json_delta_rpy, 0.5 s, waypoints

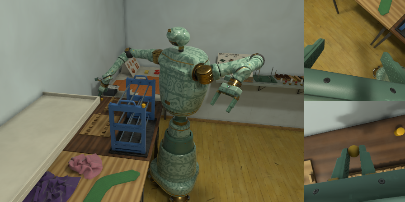R 437 -592 104, 29 -32 -90, -70 -71 2, 20. L 243 526 442, 63 0 -78, -18 -97 -15, 110. Base. Camera 1157 1158 1004, -53 -71 -46, -81 59 2

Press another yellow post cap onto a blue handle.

{"right": {"position": {"x": 51.0, "y": 167.6, "z": 96.7}, "rotation": {"roll": 4.1, "pitch": 4.5, "yaw": 24.3}, "grip": 0.00}, "left": {"position": {"x": 0.1, "y": 0.1, "z": -0.1}}, "base": {"forward": 0.0, "left": -0.1, "turn_left": 0.0}}
